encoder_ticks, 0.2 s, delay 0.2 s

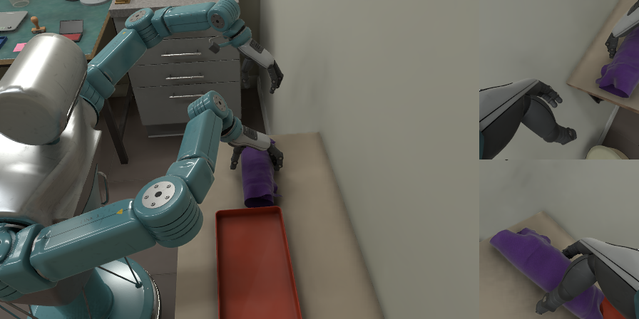R joints 125 -2 -94 82 -112 84 -93, 596 89 27, 0 0 -100, 100 -1 0, 96, tips 15 -9 124, 21 103 125, 4 103 125. L joints 135 62 -95 93 95 -71 13, 626 326 108, 0 0 -100, -94 33 0, 60, tips 15 -9 124, 21 -84 125, 4 -84 125. Torso joints 104. Base. Camera 545 -572 717, 1 70 -71, 100 -4 -2
3471,2021,980,2982,778,3009,985,96,15,-9,124,21,103,125,4,103,125,3582,2753,973,3106,3123,1244,2198,60,15,-9,124,21,-84,125,4,-84,125,104,0,0,2048

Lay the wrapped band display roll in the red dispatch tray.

3468,2020,977,2983,776,3007,987,92,15,-3,125,21,101,125,4,100,125,3582,2753,973,3106,3123,1244,2198,60,15,-10,124,21,-84,125,4,-85,125,104,0,0,2048
